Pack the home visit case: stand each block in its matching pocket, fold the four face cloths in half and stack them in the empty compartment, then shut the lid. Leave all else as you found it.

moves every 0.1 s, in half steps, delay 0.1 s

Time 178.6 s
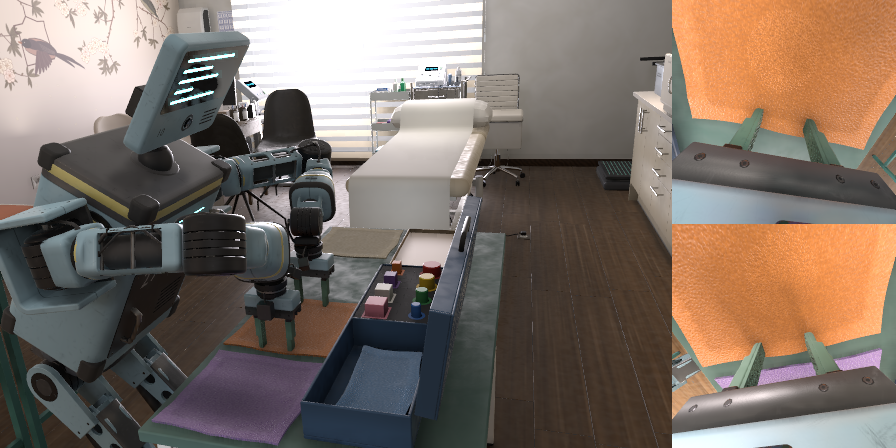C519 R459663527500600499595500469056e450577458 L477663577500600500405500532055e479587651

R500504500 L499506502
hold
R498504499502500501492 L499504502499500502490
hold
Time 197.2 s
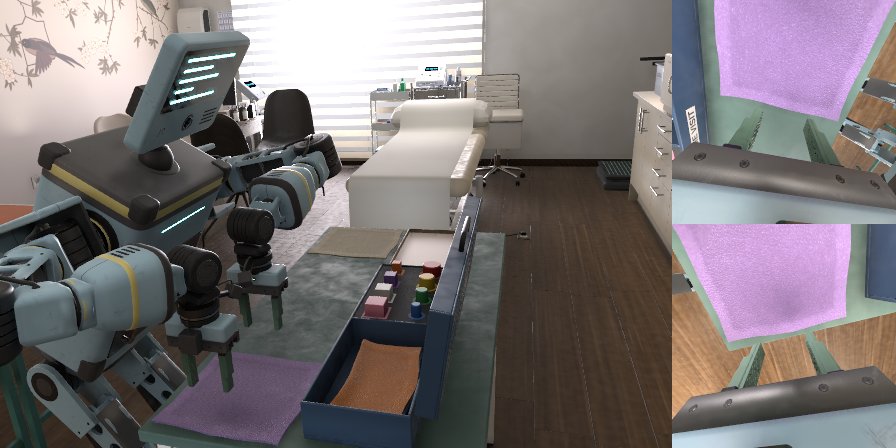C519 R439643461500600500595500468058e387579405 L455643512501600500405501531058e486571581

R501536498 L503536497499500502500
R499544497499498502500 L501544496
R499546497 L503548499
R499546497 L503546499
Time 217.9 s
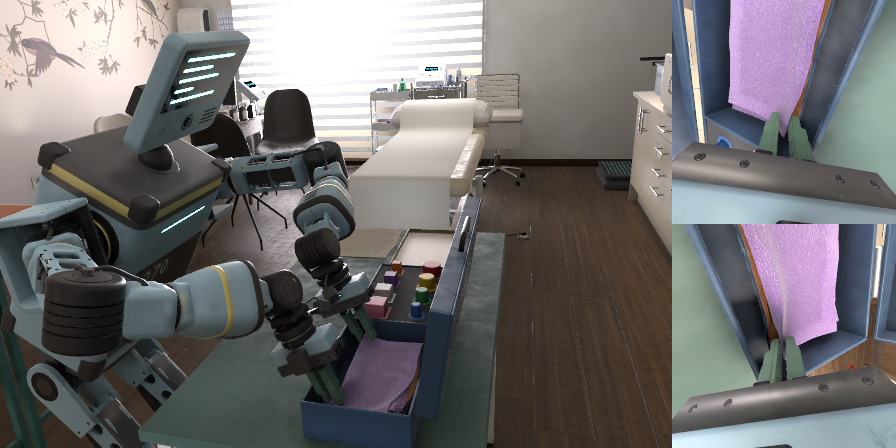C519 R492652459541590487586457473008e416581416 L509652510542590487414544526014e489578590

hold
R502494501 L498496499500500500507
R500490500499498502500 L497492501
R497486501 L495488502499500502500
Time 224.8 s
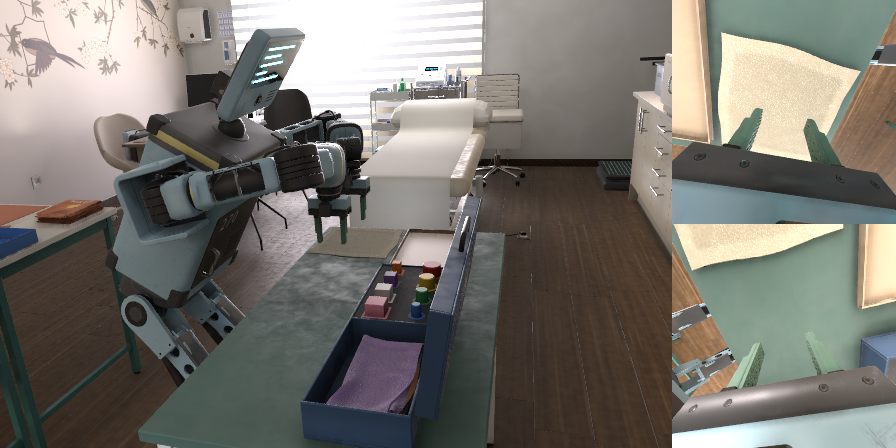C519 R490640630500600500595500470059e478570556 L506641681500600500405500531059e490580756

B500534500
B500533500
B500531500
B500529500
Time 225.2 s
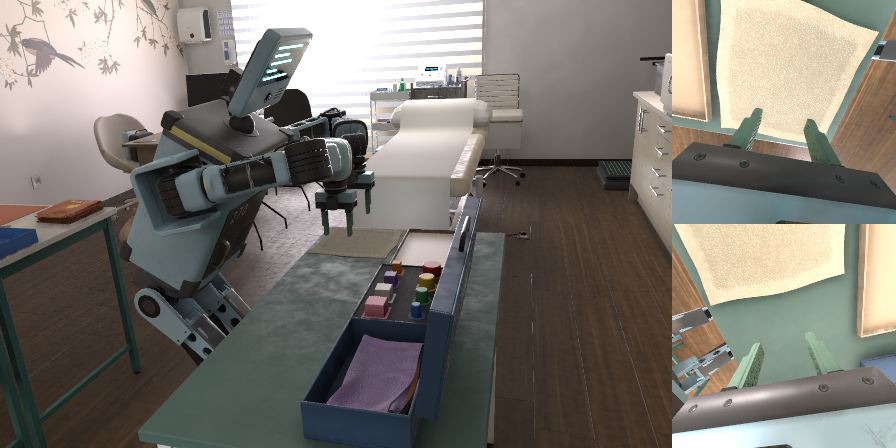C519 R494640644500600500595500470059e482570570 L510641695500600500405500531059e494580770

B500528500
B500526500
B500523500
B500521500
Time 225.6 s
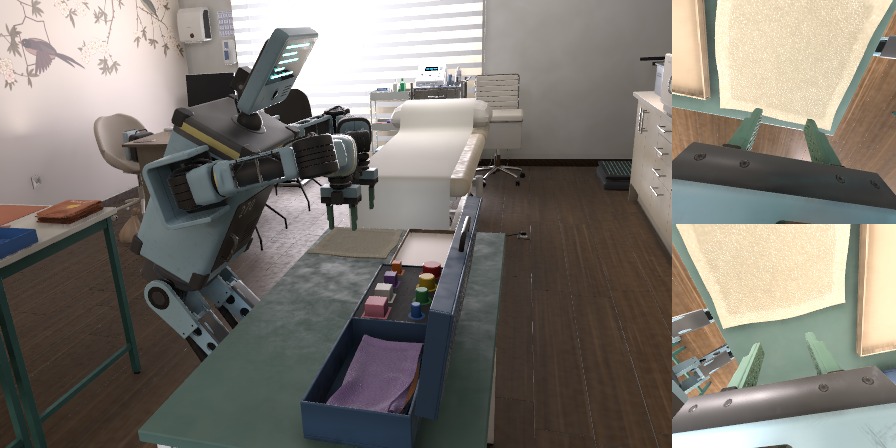C519 R498640655500600500595500470059e485570581 L514641706500600500405500531059e497580781

B500519500
B500517500
B500515500
B500512500
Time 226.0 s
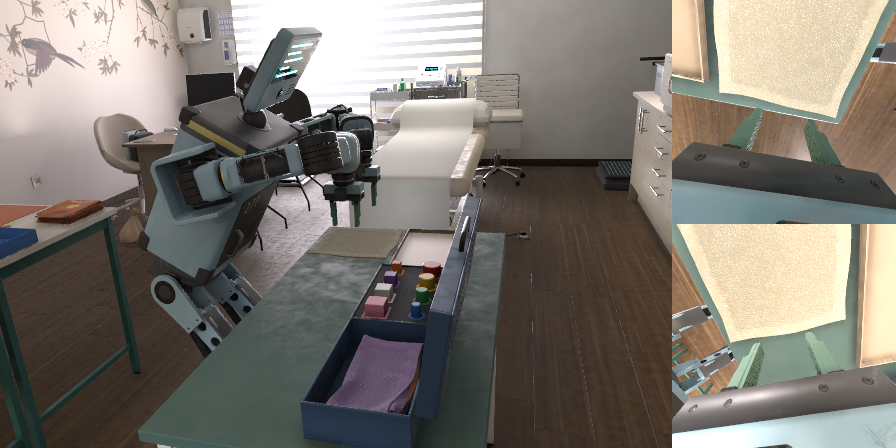C519 R500640662500600500595500470059e487570587 L516641713500600500405500531059e499580787

B500509500
B500506500
B500504500
hold
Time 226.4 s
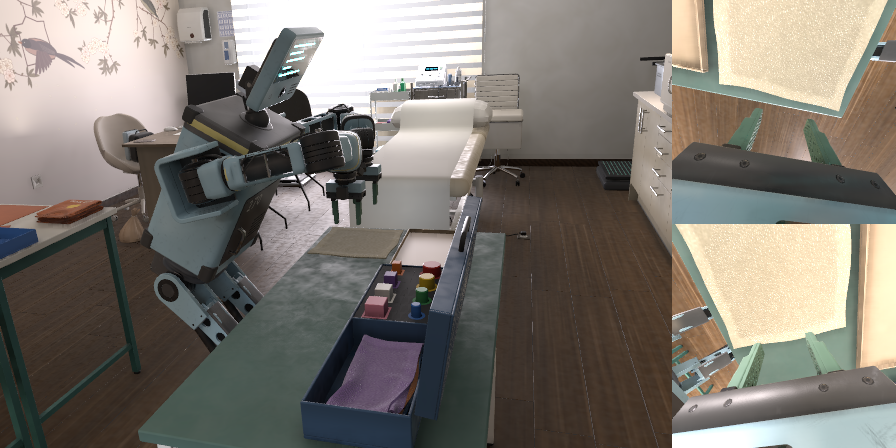C519 R501640665500600500595500470059e488570591 L517641716500600500405500531059e500580792

hold
hold
R499506497 L499506496
R498514495 L500514494
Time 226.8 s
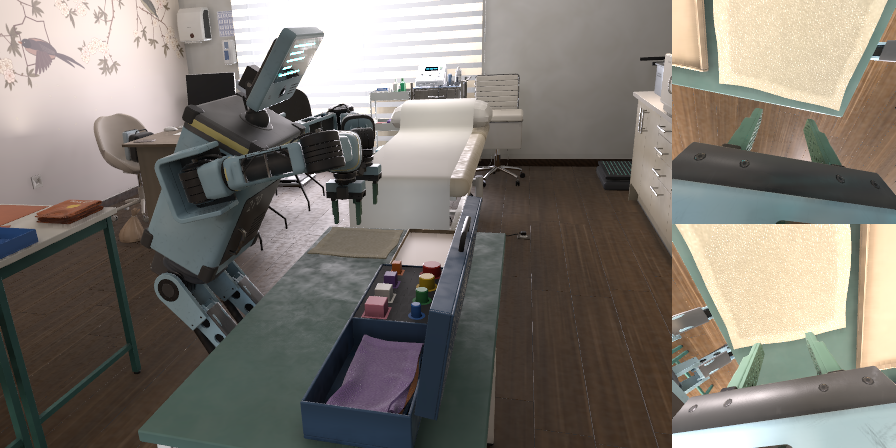C519 R501641665500600500595500470059e488570591 L517641716501600500405500531059e500580792

R497526490 L501526490
R497536484 L499534485
R494546481 L499544478
R494550481500502500500 L501548479
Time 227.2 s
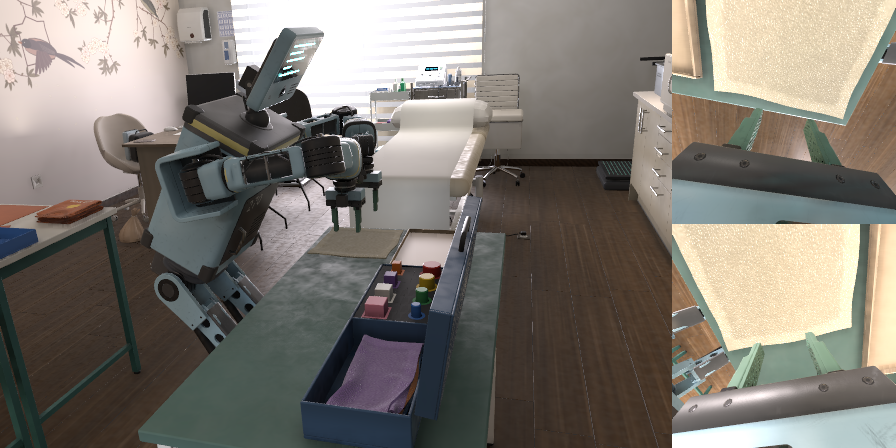C519 R500648662500600500595500470059e488574589 L517649713500600500405500531059e504582788

R495548483 L501548484
R496544488 L500544487
R498536495 L498536493500502500500
R499528497 L499528497e506504494
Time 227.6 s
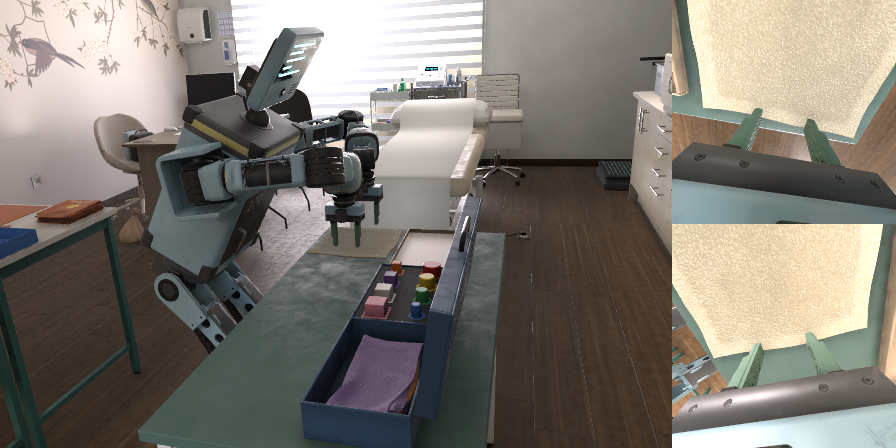C519 R499658660500600500595500469059e489580587 L517659710500600500405500531059e508586785

R498520499 L500518500
R500512500 L500510500
hold
R500502500
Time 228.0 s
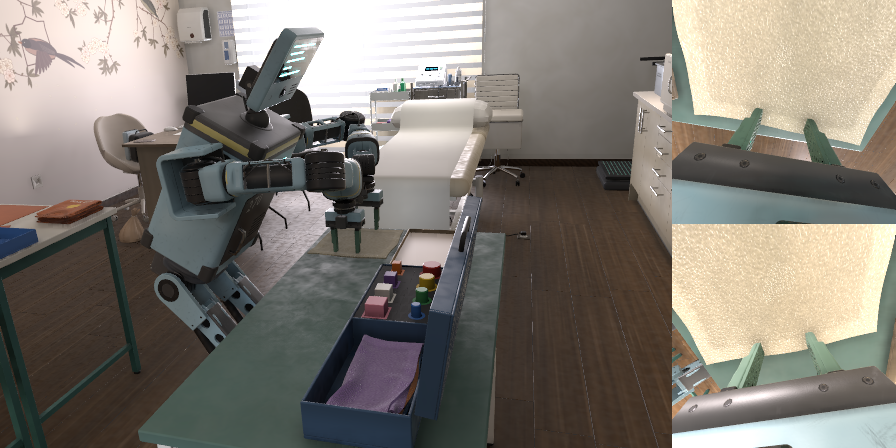C519 R499661660500600500595500469059e489581588 L517661710500600500405500532059e508586784

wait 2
L500500500
R500502500 L500502500
R500504500 L500506500
R500506500 L500506500
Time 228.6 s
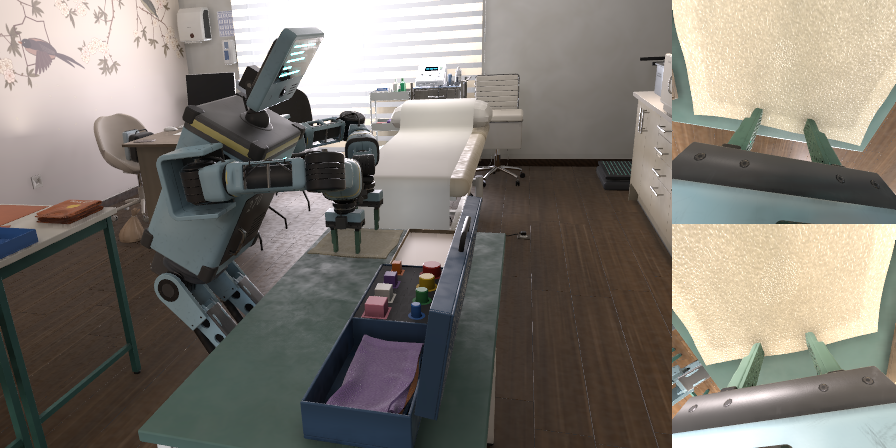C519 R499661659500600500595500469059e489582588 L517662710500600500405500532059e508586784

R500506500 L500506500
R500504500 L500506500
R500504500502500501497 L500506500
R500506500502500501496 L500506500499500502497
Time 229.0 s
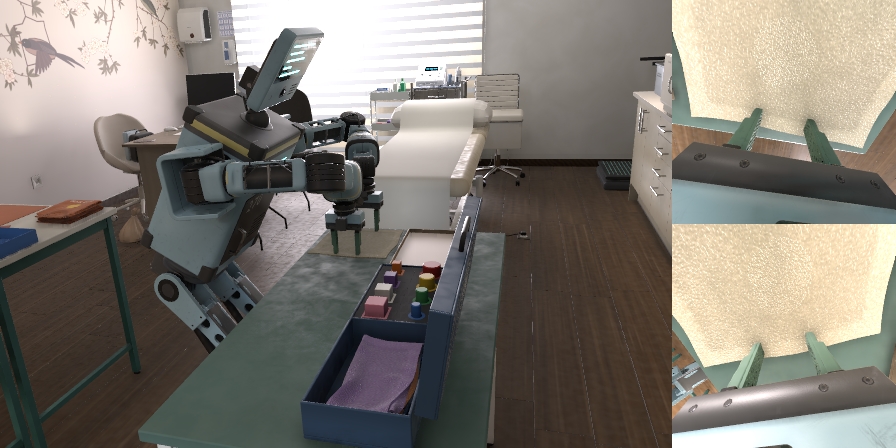C519 R499662659500600500595500469058e489582587 L517663710500600500405500532059e509587784

R500506500500500500500 L500506500499500502509
R500506500
L500504500500500500500
hold
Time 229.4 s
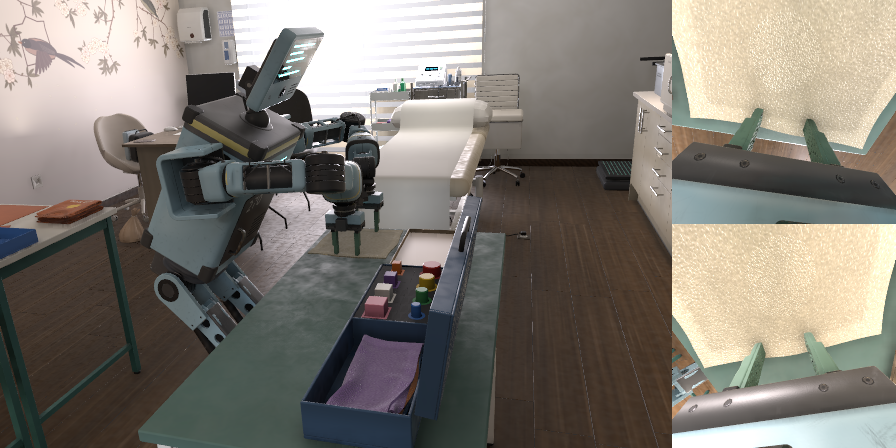C519 R499663659500600500595500469055e489583587 L517663710500600500405500532057e508587784

R500506500500500500503
hold
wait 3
R500506500500500500492 L500506500500500500493
hold
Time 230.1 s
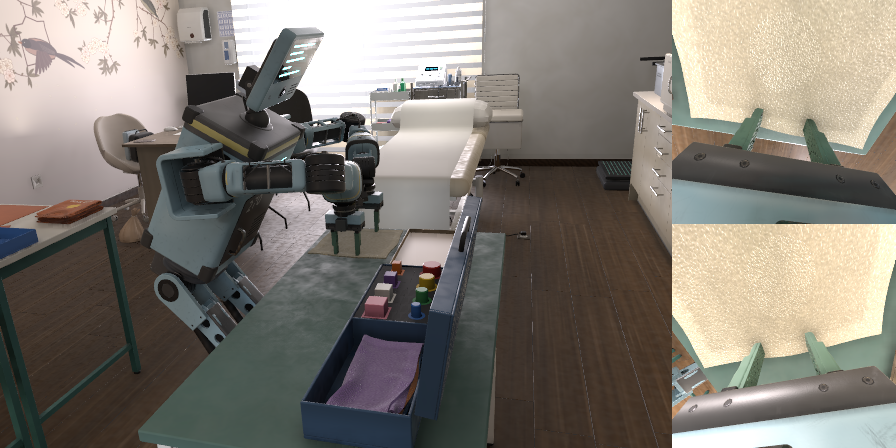C519 R499663659500600500595500469058e489583587 L517663710500600500405500532057e508587784

hold
R500504500
R500506500500500500490 L500504500499500502490
hold
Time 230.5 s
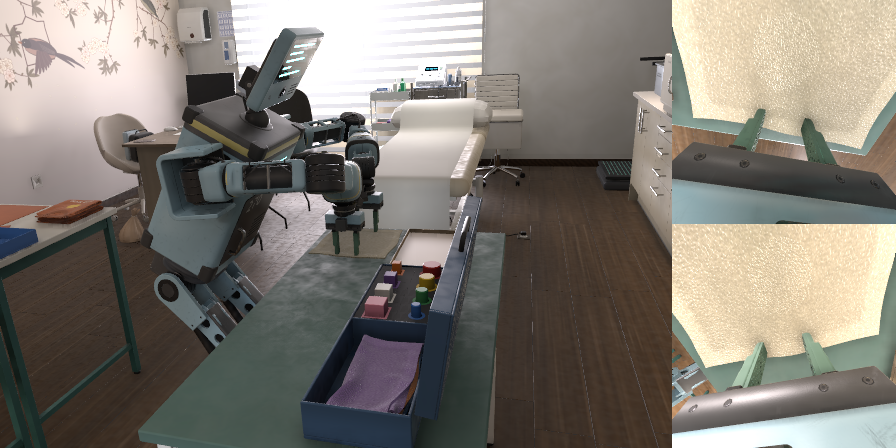C519 R499663660500600500595500469044e489583587 L517663710500600500405500532045e508587784

R500504500 L500506500
hold
R500506500499500502493 L499506502500500500492
hold
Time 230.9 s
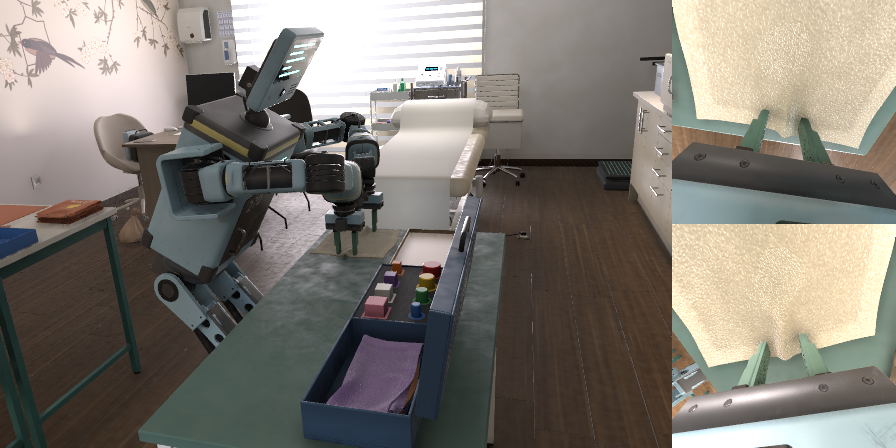C519 R499663660500600500595500469035e489583588 L517663710500600500405500532035e508587784

L499504502
hold
R500506500500500500490 L500506500502500501490
hold
hold
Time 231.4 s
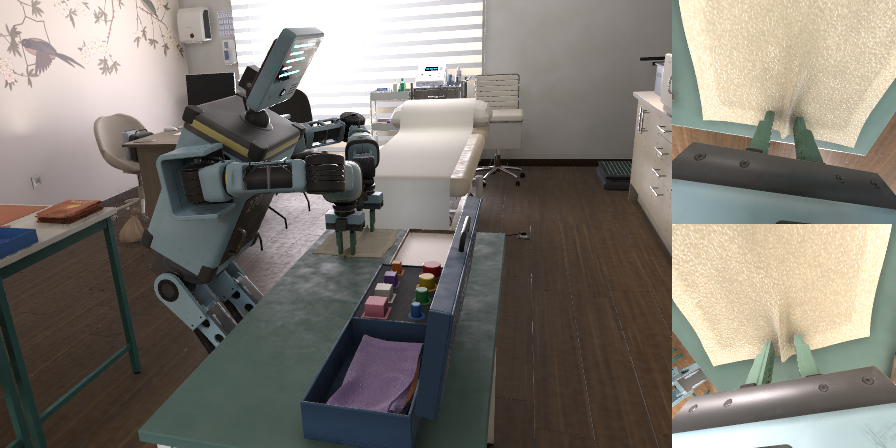C519 R499663660500600500595500469026e489583588 L517663710500600500405500532026e509587784

hold
R500506500500500500492 L499506502500500500492
hold
hold
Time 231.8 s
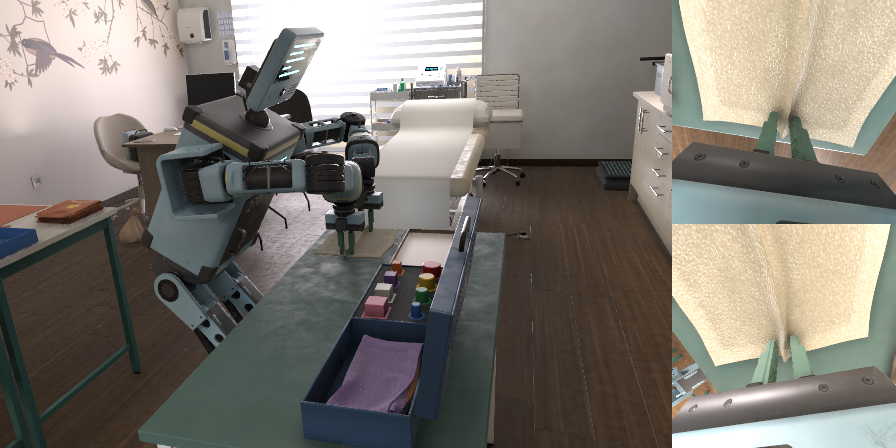C519 R499663660500600500595500469019e489583588 L517663710501600500405500532018e509587784

hold
R501504498500500500491 L500506500499500502491
hold
R500506500499500502497 L502504501
hold
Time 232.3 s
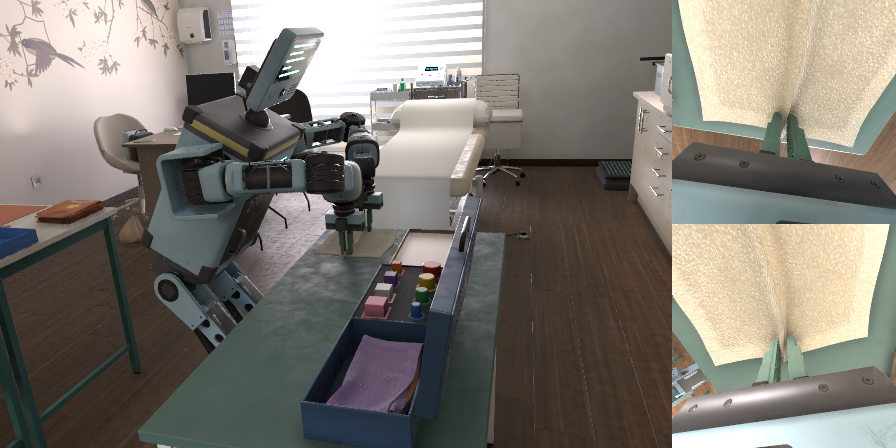C519 R499663660500600500595500469006e489583587 L517663710500600500405500532010e508587784

R500506500500500500500 L502506501500500500495
L502506501500500500495
hold
hold
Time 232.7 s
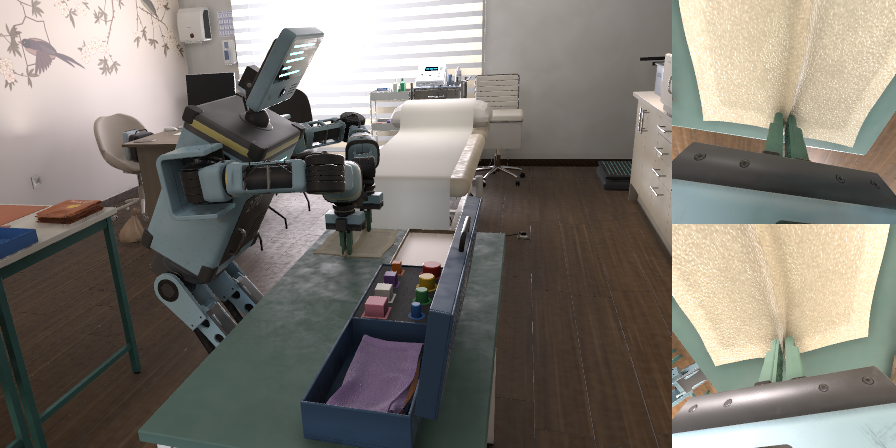C519 R499663660500600500595500469006e489583587 L517663710500600500405500532005e508587784

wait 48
R500502500 L500502500
R500498500 L500498500
R500492500 L502492501
R500484500 L500484500500500500490
R500478500 L499476502
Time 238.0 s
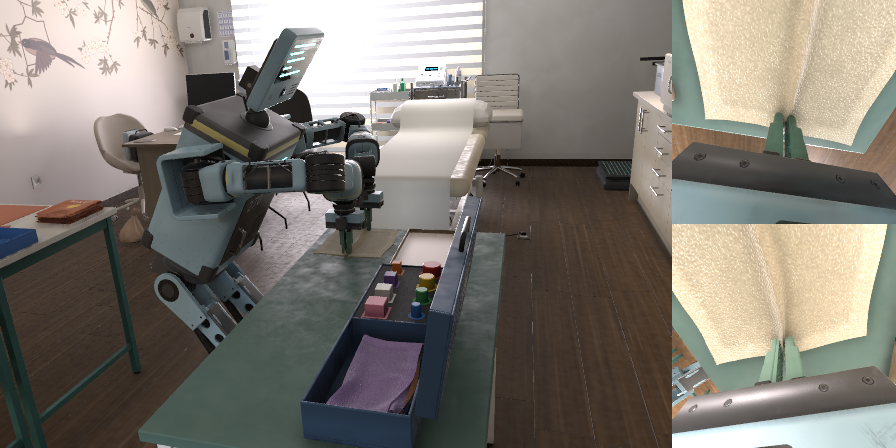C519 R499661660500600500595500469006e489582587 L517661710500600500405500532004e508586784

R501474498 L499474502
R501468498 L500470500
R500466500 L503466499
R500462500 L500462500
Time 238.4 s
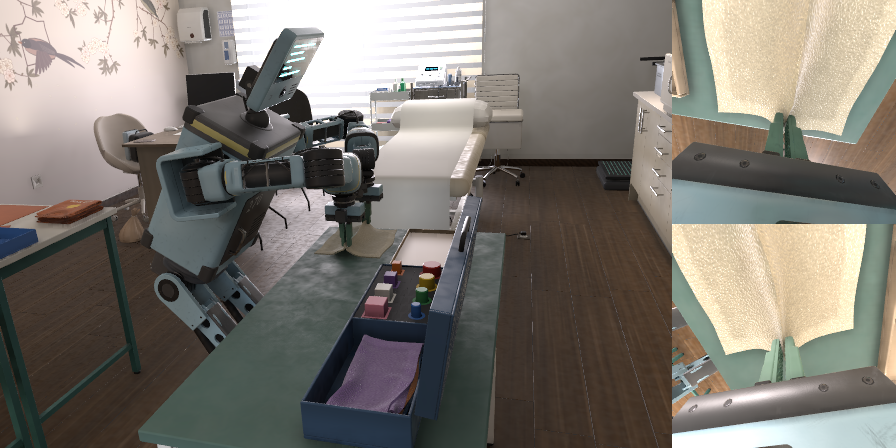C519 R499654660500600500595500469006e488578586 L517654710500600500405500532004e507584785

R502458501 L500460500
R500458500 L502458501
R500458500 L502458501e497478501
R503456499e498486499 L500456500e496476501
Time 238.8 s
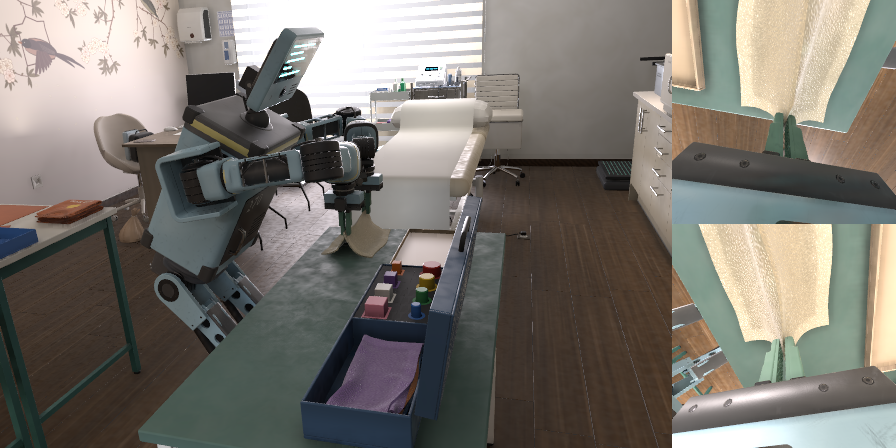C519 R499645660500600500595500469006e487573585 L517645710500600500405500532004e506580786

R502456501e494474500 L501456498e497480501
R501458498e492466499 L501458498e497484501
R501454498 L501456498e498484499
R502454494 L502456494e502482494
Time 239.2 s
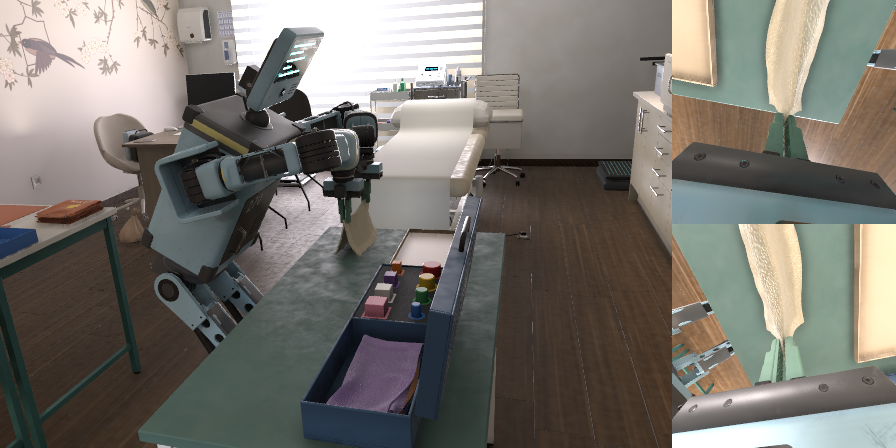C519 R499635659500600500595500469006e486567584 L517635709500600500405500532004e505576786

R503456491 L503456491e505478487
R503456484 L503456484
R503456480 L503454480
R504452476 L504452476
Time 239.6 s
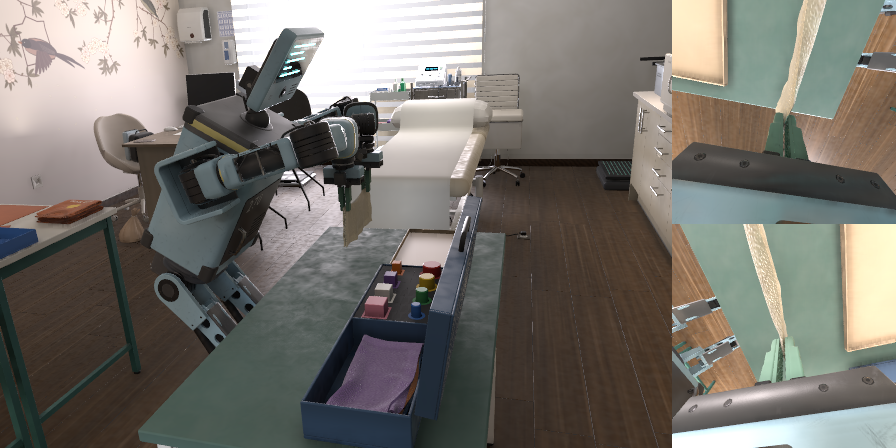C519 R500624656500600501595500469006e483562581 L518625706500600500405500532004e507571783

R502456475 L504456476
R503460478 L503462478
R503466480 L503466480
R503476486 L502476488
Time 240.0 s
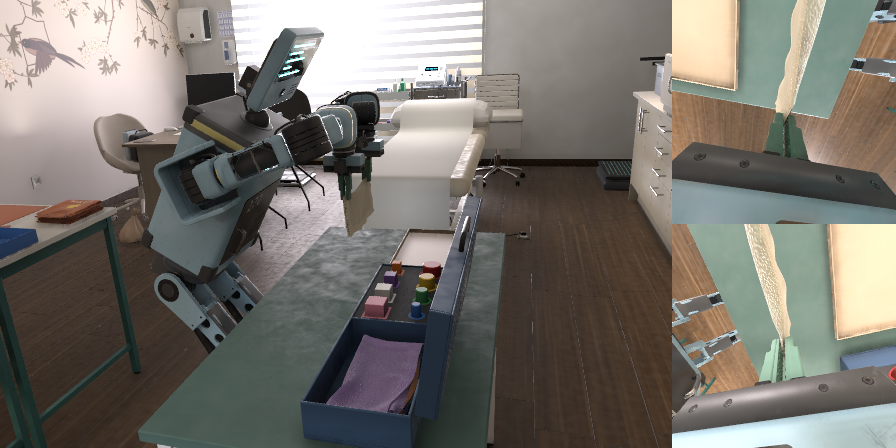C519 R500615651500600501595500469006e480559577 L518616701500600500405500532004e509567778

R501484492 L503486492
L501494496
hold
hold
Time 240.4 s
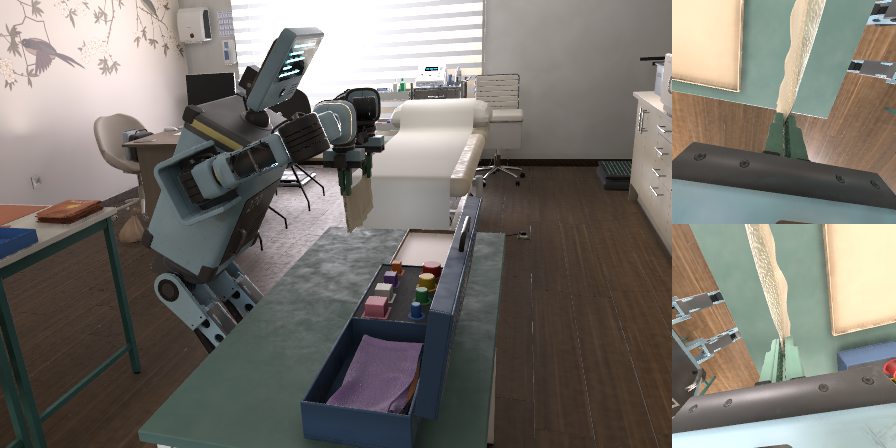C519 R501613650500600500595500469006e479558576 L519614700500600500405500532004e510566777

hold
hold
B500499500
B500496500
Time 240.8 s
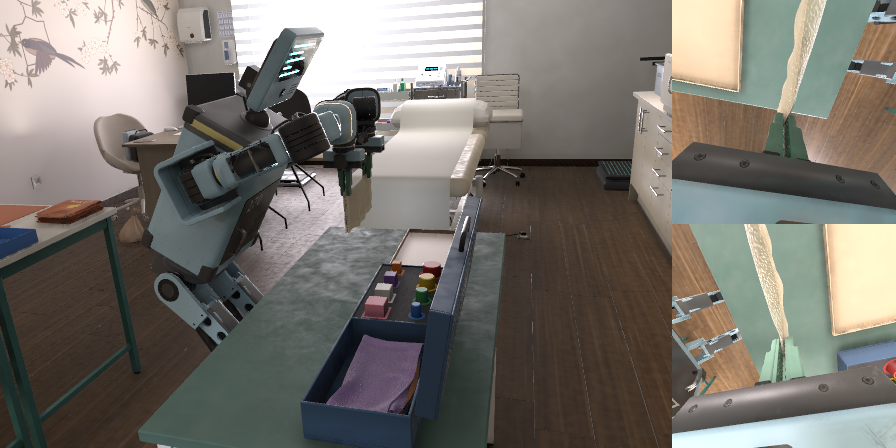C519 R501613650500600500595500469006e479558576 L519614700500600500405500532004e510566777

B500493500
B500491500
R501500498 B500488500
B500486500
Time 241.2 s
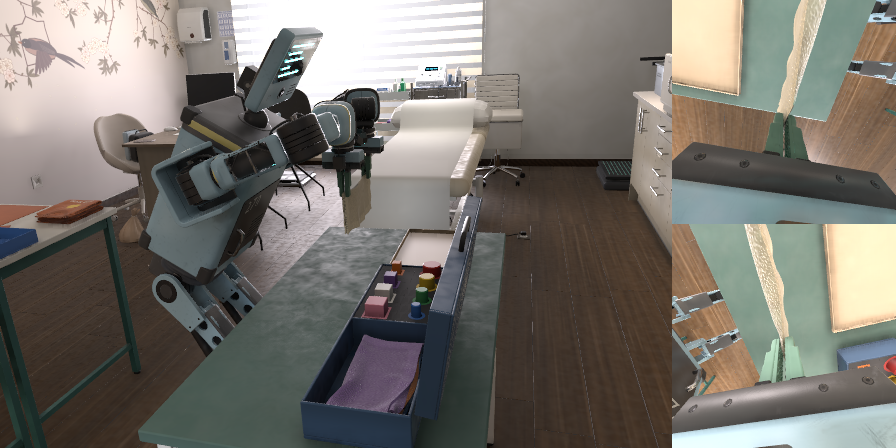C519 R500613646500600500595500469006e478558572 L517614696500600499405500532004e509566773

B500483500
B500481499
B500478499
B500476500
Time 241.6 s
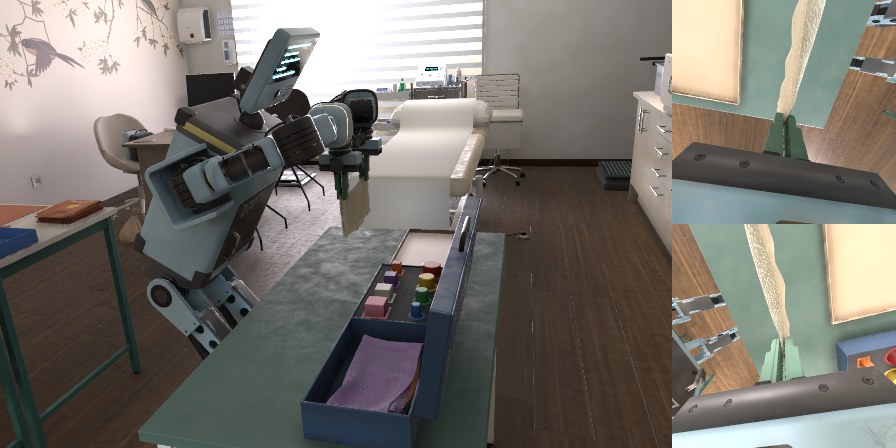C519 R498613639500600500595500469006e476558566 L515614689500600499405500532004e507566767

B500474500
B500472500
B500470500
B500469499
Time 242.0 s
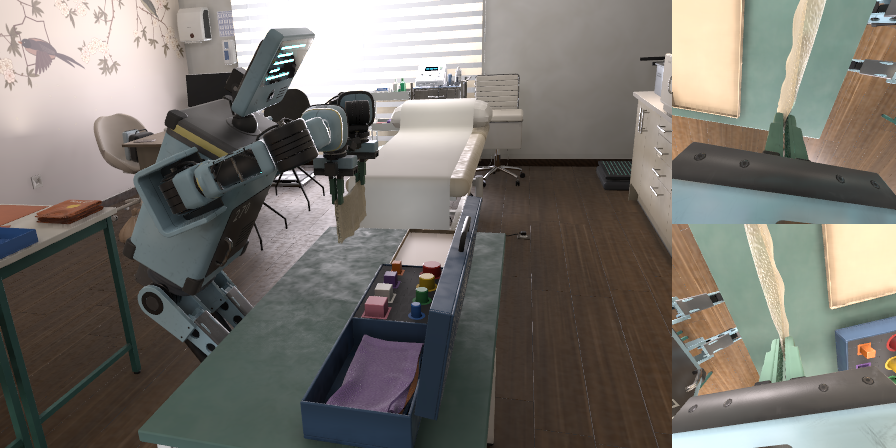C519 R494613626500600500595500469006e472558552 L512614676500600499405500532004e503566753

B500468499
B500466500
B500464500
B500463499
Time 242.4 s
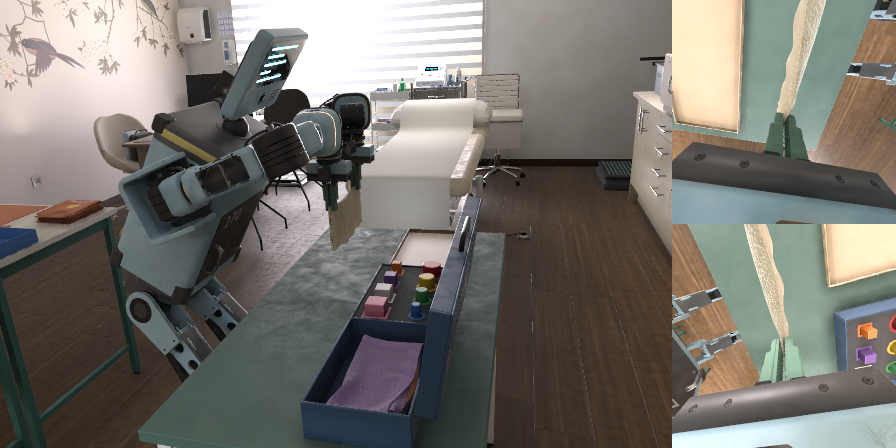C519 R490613614500600500595500469006e469558542 L508614664500600499405500532004e500566742

B500463499
B500462500
B500461500
B500461499
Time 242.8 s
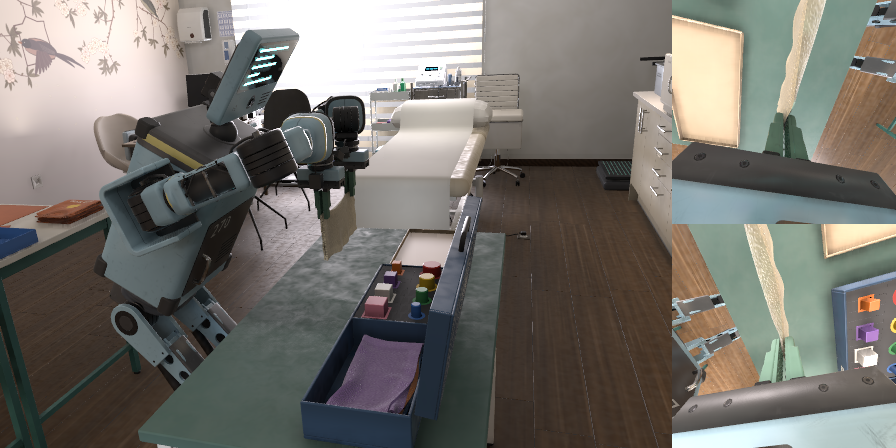C519 R485613595500600500595500468006e463558521 L503614645500600499405500532004e494566722

B500461499
B500461500
B500461500
B500462499
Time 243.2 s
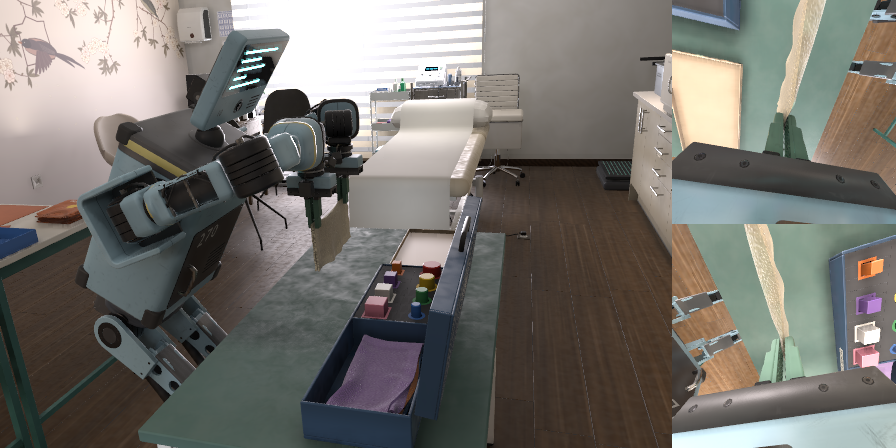C519 R480613580500600500595500468006e459558509 L498614630500600500405500532004e491566709

B500462499
B500463500
B500464500
B500465499
